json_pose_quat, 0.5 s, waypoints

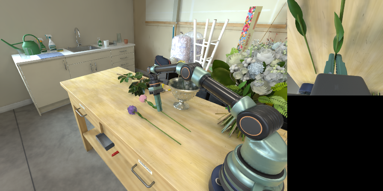R 461 -140 58, -42 13 -90, -2 -99 -13, 4. Camera 45 397 532, 62 -61 -49, -70 -72 0
{"arm": {"position": [0.461, -0.140, 0.058], "rotation": [0.067, -0.974, -0.007, 0.217], "gripper": 0.004}}

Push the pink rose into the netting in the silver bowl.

{"arm": {"position": [0.447, -0.180, 0.163], "rotation": [0.028, -0.991, 0.093, 0.094], "gripper": 0.005}}
